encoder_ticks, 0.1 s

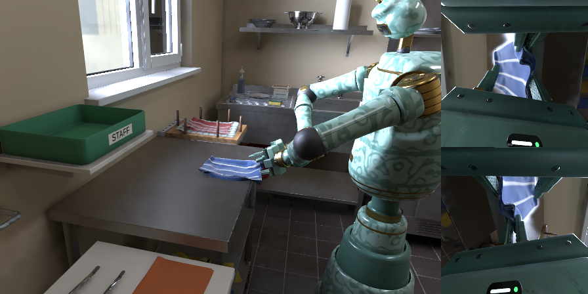R joints 76 22 -123 106 16 -91 55, 497 -59 900, 88 17 -44, 44 7 90, 7. L joints 70 22 -113 101 5 -70 33, 509 -2 909, 82 -37 -44, -40 18 -90, 61. Torso joints 387. Base. Camera 357 1194 1413, 23 -91 -34, -97 -25 3
2909,2293,643,3255,2233,1018,2674,7,2847,2296,767,3202,2107,1249,2427,61,387,0,0,2048

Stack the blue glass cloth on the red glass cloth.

2909,2293,643,3255,2234,1018,2674,4,2825,2312,799,3223,2145,1174,2438,54,387,0,0,2048
